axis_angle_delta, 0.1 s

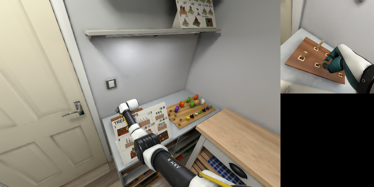R 693 -190 121, 0 0 -100, 100 0 0, 0, tips 16 34 124, 18 50 125, 6 45 63, -10 43 56, -22 41 51. Base. Head -23 33. Camera 75 -38 759, 77 -33 -55, -40 -92 0

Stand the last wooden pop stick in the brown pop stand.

position: 0.0 0.0 0.0; rotation: -0.23 -0.97 0.06 0.1; gripper: 1.4; thumb: 0.0 -1.0 0.0; index: -0.2 1.7 0.0; middle: 0.0 -0.1 0.5; ring: 0.0 -0.3 0.3; little: 0.0 -0.1 0.3
base: 0.0 0.0 0.0
